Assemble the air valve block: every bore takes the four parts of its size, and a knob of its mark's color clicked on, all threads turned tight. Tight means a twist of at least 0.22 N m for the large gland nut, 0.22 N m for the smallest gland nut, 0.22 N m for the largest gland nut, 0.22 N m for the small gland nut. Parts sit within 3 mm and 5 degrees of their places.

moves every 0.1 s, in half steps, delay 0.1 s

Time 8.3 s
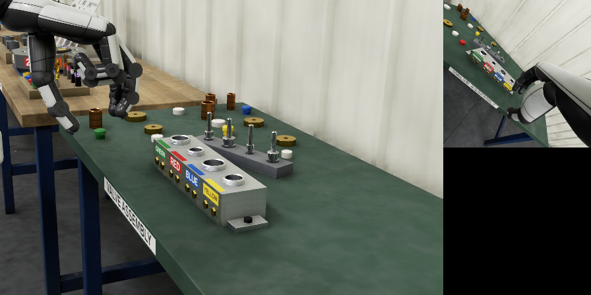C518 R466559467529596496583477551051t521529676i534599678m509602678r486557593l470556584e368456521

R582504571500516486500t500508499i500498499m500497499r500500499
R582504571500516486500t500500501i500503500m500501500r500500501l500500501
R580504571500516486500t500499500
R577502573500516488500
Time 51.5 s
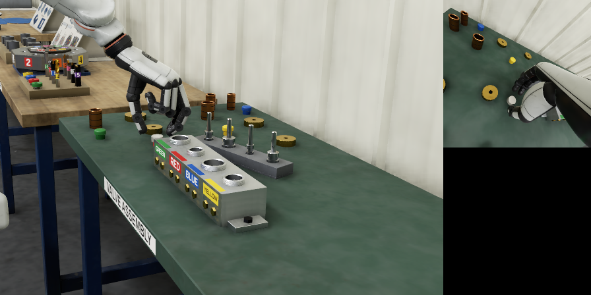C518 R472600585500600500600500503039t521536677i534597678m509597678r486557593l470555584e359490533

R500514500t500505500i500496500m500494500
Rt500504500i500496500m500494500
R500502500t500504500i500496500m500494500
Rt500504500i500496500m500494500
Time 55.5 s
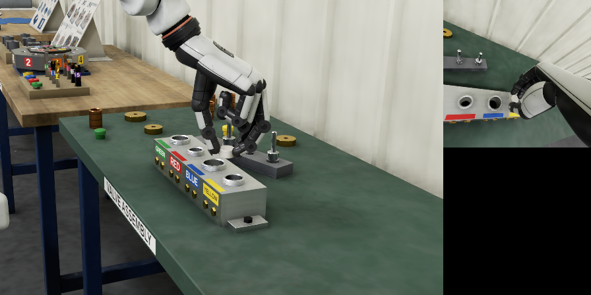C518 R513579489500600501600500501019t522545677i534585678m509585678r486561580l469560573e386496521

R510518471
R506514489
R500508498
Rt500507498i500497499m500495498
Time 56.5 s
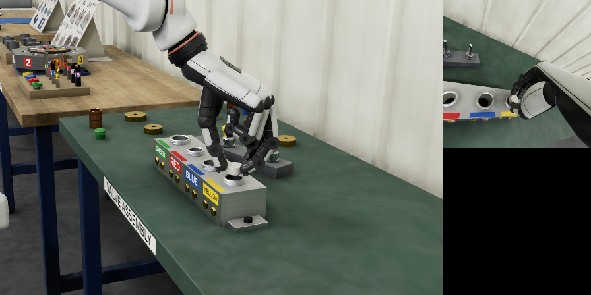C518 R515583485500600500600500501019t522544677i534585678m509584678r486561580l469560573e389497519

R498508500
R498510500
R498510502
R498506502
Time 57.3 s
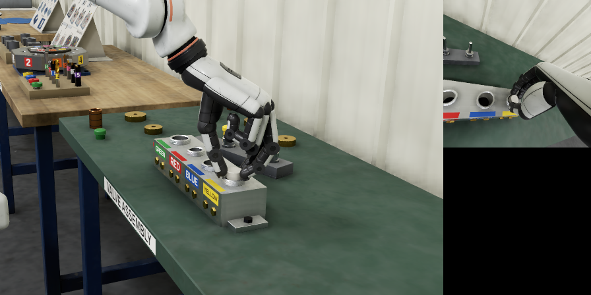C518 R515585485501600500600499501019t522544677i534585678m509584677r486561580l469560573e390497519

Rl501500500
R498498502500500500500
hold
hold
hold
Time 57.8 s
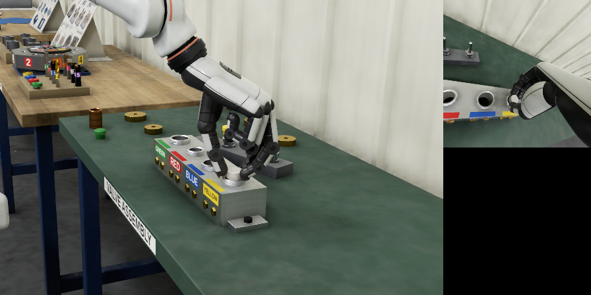C518 R515585485501600500600499501019t522544677i534585678m509584678r486561580l469560572e389497519

R498502502500498500500t500509498i499497499m499495498
R498506502t500504499i500499500m500498499
Rt500499500i500501500m500501500
R498506502t500499500
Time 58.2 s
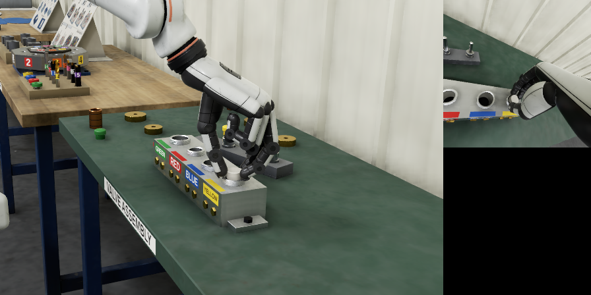C518 R515585485501600500600499501021t522542677i534585678m509584677r486561580l469560572e389497519

R498506502t500499500i500502500m500503501
Rt500499500i500503500m500504501
Rt500496499i500505500m500507501r500500501l500500501
Rt500493500i500508500m500514502r500500504l500500504
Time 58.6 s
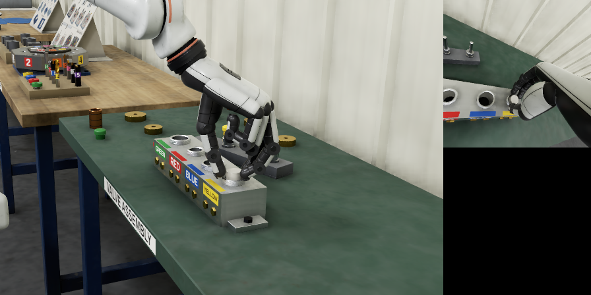C518 R515586485501600500600499501025t522540677i534589678m509585676r486561580l469560573e389497519

Rt500495500m500516503r500499506l501497507
Rt500499500i500504500m500511502r500495507l500498504
Rm501500500r500497507l501497505
Rm500496499r500499506l501498504
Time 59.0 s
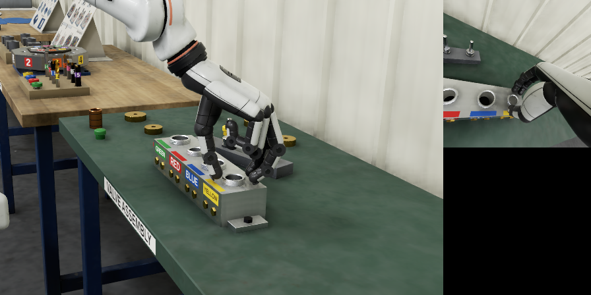C518 R515587485501600500600499501039t522536676i534595678m509598678r486557590l469556580e390497519

Rt500499500i500502500m500498499r500501504l501498504
R498492502r500500503l501500503
R497486506500498500500m500501500
R500478518500496500500
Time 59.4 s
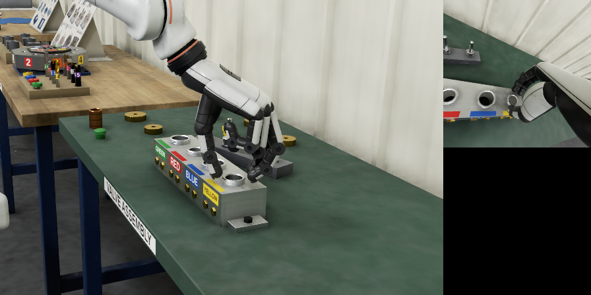C518 R515585485501600500600499502040t521536676i534597678m509597677r486557593l470555584e389497519

R499472536500496500500
R500470561500494500500
R500472581500492500500
R500478597500490500500
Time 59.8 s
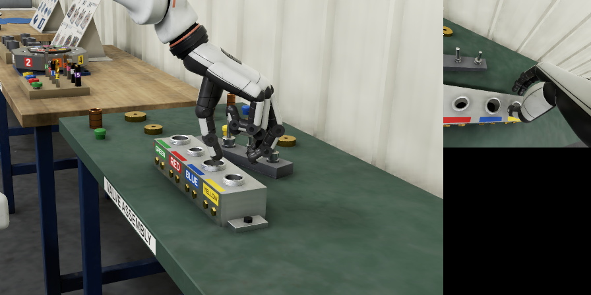C518 R516579497501600500600499506041t521536676i534597678m509597677r486557594l470555584e386495523

R499484603500488500500
R500488607500486500500
R500492609502484500500
R500494607502484500500
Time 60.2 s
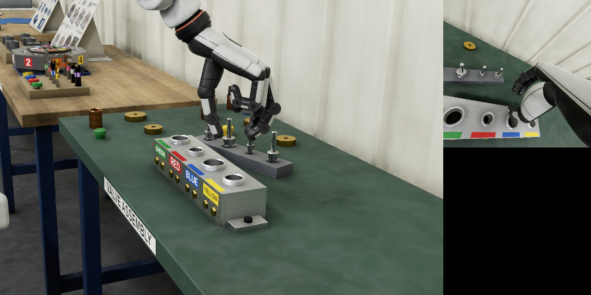C518 R515577523501600500598499518041t521536676i534597678m509597677r486557594l470555584e383494528

R500496607502484498500
R501498605502484498500
R500498607502482500500
R501498605502482500500
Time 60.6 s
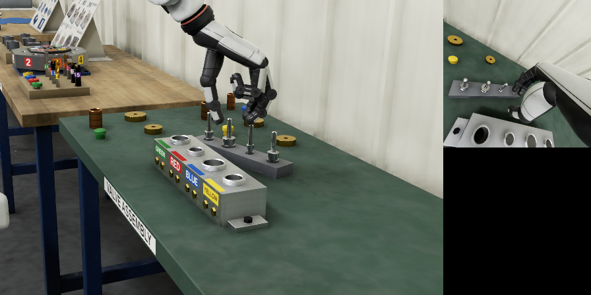C518 R516577543501600500596499529041t521536676i534597678m509597677r486557594l470555584e383494532

R502500609502480498500
R502502607502480498500
R501504605502482500500
R501502605504482501500
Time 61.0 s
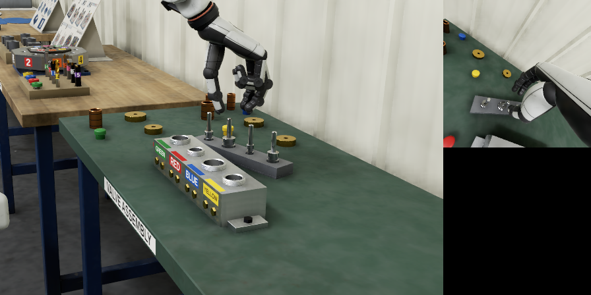C518 R516577567501600500591499542041t521536676i534597678m509597677r486557594l470555584e386495536

R500502607504480499500
R501504605502480498500
R500506607502480498500
R501506605502482498500
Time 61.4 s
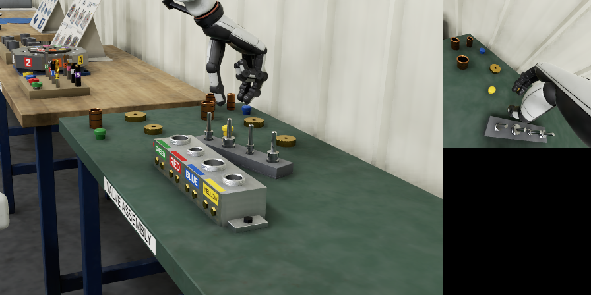C518 R516578591501600500583499555041t521536676i534597678m509597677r486557594l470555584e392497541

R501506605504482499500
R501506605504482499500
R503508605502482498500
R503508605502482498500
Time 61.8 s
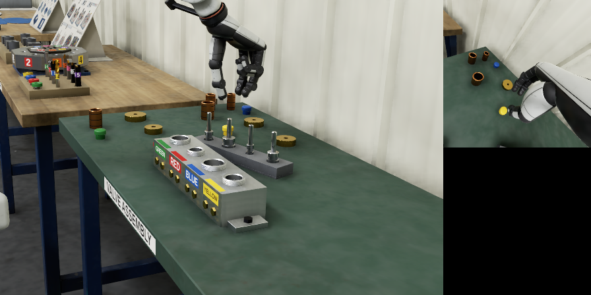C518 R516580614502600501575498566041t521536676i534597678m509597677r486557594l470555584e399502549

R500508607504484499500
R501508603504486499500
R501510603502486498500
R503512603502486498500
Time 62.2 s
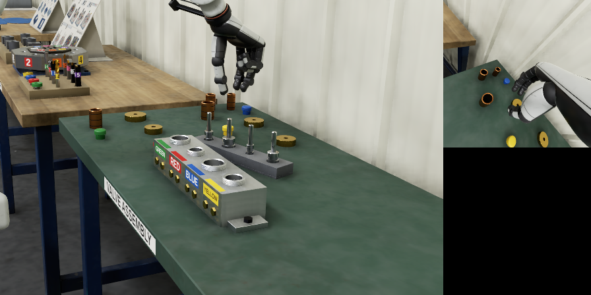C518 R516583637501600501567498574041t521536676i534597678m509597677r486557594l470555584e407509558

R503512601504486499500
R502512593504490499500
R501512585502492498500
R501512569502494498500
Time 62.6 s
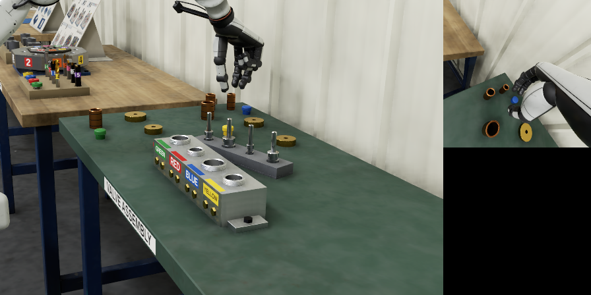C518 R516586660501600501559498580041t521536676i534597678m509597677r486557594l470555584e414520569

R502512549502496498500
R502508531504498501500
R500506518504498501500
R501504506
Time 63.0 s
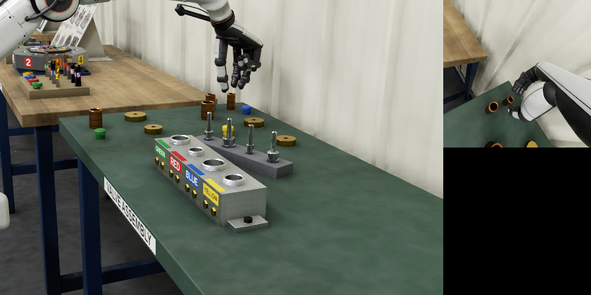C518 R516588666501600502558498581041t521536676i534597678m509597677r486557594l470555584e417526574

R500500502
hold
hold
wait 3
R499498496
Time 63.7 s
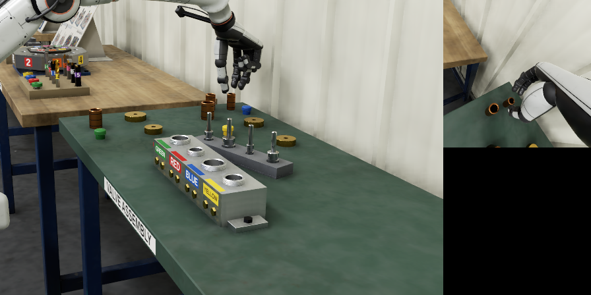C518 R516589667501600503558497582041t521536676i534597678m509597677r486557594l470555584e417526574

hold
hold
hold
R498516498t500502500i500498500m500498500
R498534498t500505500i500496500m500496500
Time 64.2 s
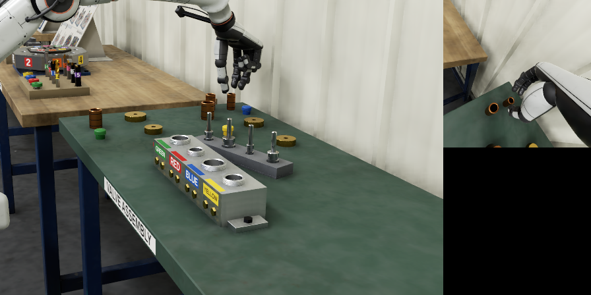C518 R517589666501600503558497582041t521536676i534597678m509597677r486557594l470555584e417526574

R498536500i500496500m500496500
R498522500t500504500i500496500m500496500
R498508498t500503500i500496500m500496500
Rt500503500i500495500m500496500
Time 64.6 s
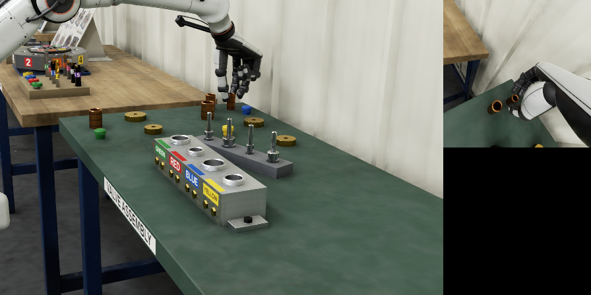C518 R516596666501600503558497582030t522541676i534592678m509592678r486557594l470555584e417526574

Rt500503500i500495500m500496500
Rt500504500i500495500m500496500
Rt499504500i500495500m500496500
Rt499504500i500495500m500496500
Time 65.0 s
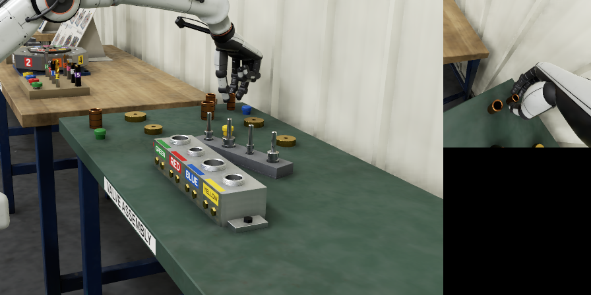C518 R516596666501600503558497582019t522546677i534585678m509586678r486557594l470555584e417526574

Rt500499500i499500500m500496500
Rm500496501
Rt500502499i499498499m500501500
Rt501509498i500494499m500499499r500500499l500500499
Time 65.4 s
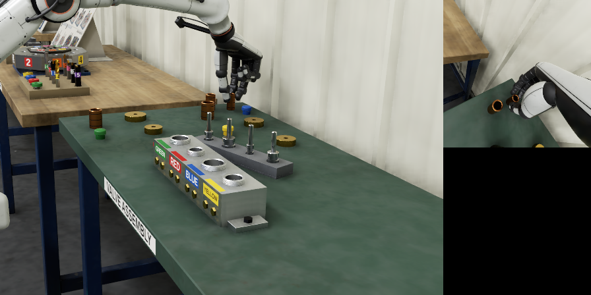C518 R516595666501600503558497582018t521545677i533585678m509583678r486557594l470555584e417526574

Rt501511498m500498498r500500496l501500496
Rt501511497i499494498m500496498
Ri498493498r500500496l501501496
Rr500500496l501501496
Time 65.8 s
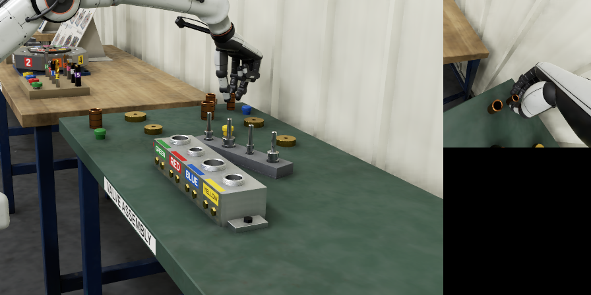C518 R516595666501600503558497581015t521548676i534584678m509583677r486557590l470556581e417526574

Rt501510497m499496498r500500496
R499494496t502511497r500501496l500501497
R497488490r499501496l500501497
R496480471498504498500i499492497r499501496l500501497
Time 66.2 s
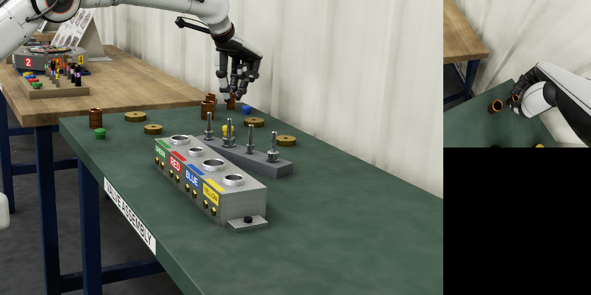C518 R516595666501600503558497582015t521548676i534584679m508583677r486558585l470557576e417525573

R492472453500506500500r499501496l500501497
R489464432500508500500t502512497m500496498l500501498
R486462418500512500500t502514496i498491497m500495498r500502498l500501499
R484460403500514500500r500502499
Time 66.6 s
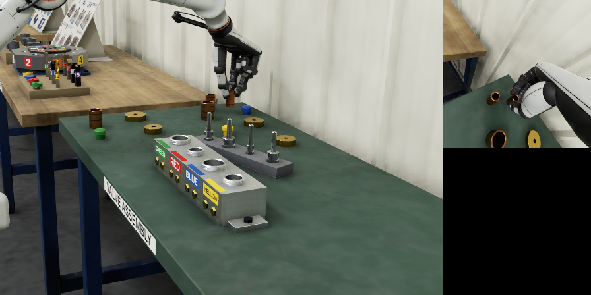C518 R515588652502600503563496577014t521548676i534584678m508583677r486559580l469559573e410514565

R483462397498516502500r500502499
R484464393498518502500
R483466397498520502500
R483466395498520502500
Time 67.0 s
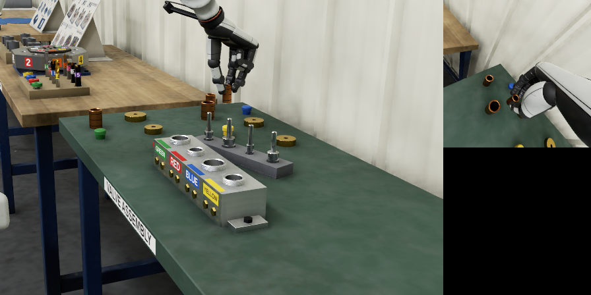C518 R512582632503600503572496570014t521548676i534584678m508582677r486560580l469559572e399503553

R484466393498520502500
R484468393496522501500
R484470393496524501500
R484472393498524502500
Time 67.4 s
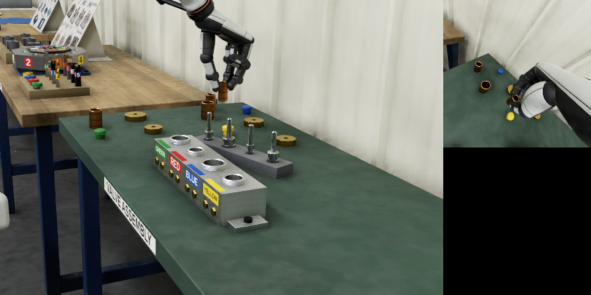C518 R509575610503600503582496557014t521548676i534584678m508582677r486560580l469559572e387496544

R484472393498524502500
R484472391496524501500
R484474393496522501500
R484478393498522502500
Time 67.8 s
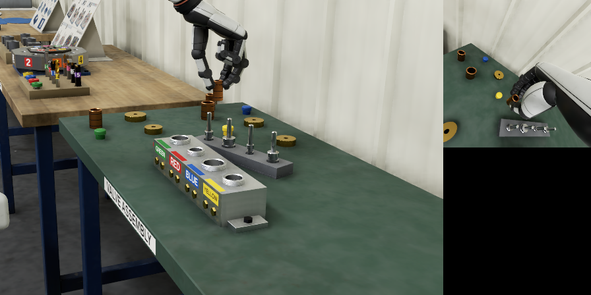C518 R506570586504600502591496541014t521548676i534584678m508582677r486560580l469559572e376492537

R482478391498524502500
R482480389498524502500
R484482391496522501500
R484488389496522503500
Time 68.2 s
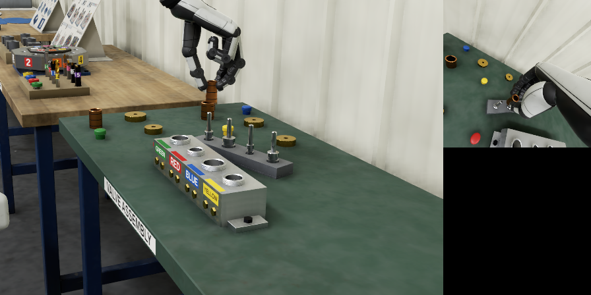C518 R502566560504600502597496523014t521548676i534584678m508582677r486560580l469559572e367491534

R484490391498520502500
R486494391498518502500
R484502391498518502500
R487512401498516502500
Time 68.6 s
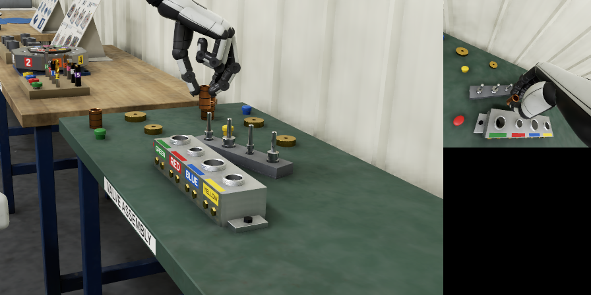C518 R499565536503600502600496509014t521548676i534584678m508582677r486560580l469559572e362490532

R487522414496512501500
R490532436496508501500
R493534459498506500500
R497530479498504500500i498490497m500496499
